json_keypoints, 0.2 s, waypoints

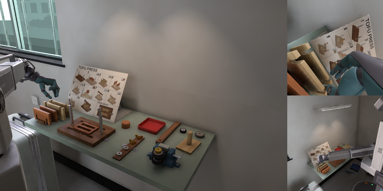R 556 527 142, 4 -49 -87, 100 10 0, 23, tips 15 29 122, 23 66 123, 6 67 123, -8 32 78, -18 32 71. Base. Camera -30 -585 597, 74 57 -36, 61 -79 2
{"arm": {"points": [550.9, 585.6, 246.7, 535.0, 524.8, 142.2, 577.5, 528.9, 142.1], "thumb": [15.2, 28.7, 121.7], "index": [23.5, 66.3, 122.8], "middle": [6.1, 66.5, 123.0], "ring": [-8.5, 31.7, 78.1], "little": [-18.4, 32.0, 70.5]}, "base": [0.0, 0.0, 0.000]}

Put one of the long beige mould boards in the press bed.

{"arm": {"points": [550.0, 597.2, 217.5, 534.7, 535.3, 113.7, 576.9, 539.8, 113.5], "thumb": [15.3, 28.9, 121.5], "index": [23.5, 66.5, 122.9], "middle": [6.3, 66.2, 123.4], "ring": [-8.5, 31.0, 77.7], "little": [-18.0, 32.2, 71.0]}, "base": [0.0, -0.8, 0.000]}
